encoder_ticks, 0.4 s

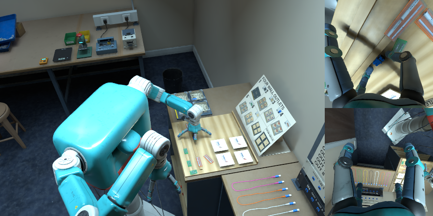R joints 96 53 -49 103 113 -115 -11, 382 -172 1314, 0 0 -100, 0 100 0, 126, tips 0 -73 123, 72 0 123, 0 72 123, -72 0 123. L joints -15 43 -1 117 -138 95 135, 256 439 848, 0 0 -100, -50 87 0, 43, tips 0 28 123, 97 0 107, 0 -28 123, -98 0 107. Torso joints 567. Base. Camera 682 -598 2170, -38 62 -69, 88 47 -7
3140,2649,1489,3219,3333,744,1918,126,0,-73,123,72,0,123,0,72,123,-72,0,123,1879,2535,2034,3379,473,3127,3579,43,0,28,123,97,0,107,0,-28,123,-98,0,107,567,0,0,2048

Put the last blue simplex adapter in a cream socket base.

3140,2649,1489,3219,3333,744,1918,126,0,-73,123,72,0,123,0,72,123,-72,0,123,1879,2535,2035,3379,474,3127,3579,27,0,19,123,97,0,109,0,-20,123,-97,0,109,567,0,0,2048
